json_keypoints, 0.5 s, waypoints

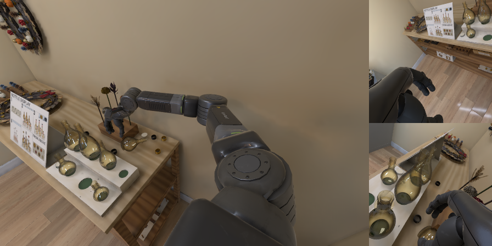R 586 -338 999, 1 16 -99, 99 11 3, 45, tips 15 17 124, 23 77 125, 7 77 125, -10 40 66, -22 39 60. L 422 360 1223, 0 -1 -100, -92 38 0, 44, tips 15 -17 124, 24 -77 125, 6 -76 125, -10 -40 66, -21 -39 59. Base. Head -57 40. Camera 38 -72 1489, 42 -65 -64, -84 -54 0
{"right": {"points": [584.9, -357.1, 1117.4, 553.9, -341.3, 998.0, 618.8, -334.3, 999.9], "thumb": [15.0, 16.8, 124.0], "index": [23.4, 77.2, 125.0], "middle": [6.6, 76.9, 124.7], "ring": [-10.1, 40.2, 65.9], "little": [-21.7, 39.3, 59.6]}, "left": {"points": [421.5, 360.9, 1343.3, 391.8, 372.6, 1223.3, 451.2, 347.9, 1223.4], "thumb": [14.8, -16.9, 123.9], "index": [23.5, -76.5, 125.0], "middle": [6.2, -76.0, 124.8], "ring": [-9.9, -40.2, 66.0], "little": [-21.2, -38.6, 59.0]}, "base": [0.0, 0.0, 0.000], "head": [-1.000, 0.689]}

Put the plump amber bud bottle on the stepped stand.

{"right": {"points": [589.0, -511.4, 984.7, 573.8, -456.3, 874.3, 635.0, -478.6, 874.0], "thumb": [15.0, 16.4, 123.9], "index": [23.3, 76.6, 125.1], "ring": [-10.2, 40.2, 65.3], "little": [-21.4, 39.3, 59.7]}, "left": {"points": [421.8, 360.9, 1343.8, 392.1, 372.4, 1223.7, 451.4, 347.8, 1223.9], "thumb": [14.7, -17.0, 123.9], "middle": [5.8, -75.7, 124.8], "ring": [-10.1, -40.4, 65.2], "little": [-20.9, -38.5, 59.0]}, "base": [0.0, -0.1, 0.000]}
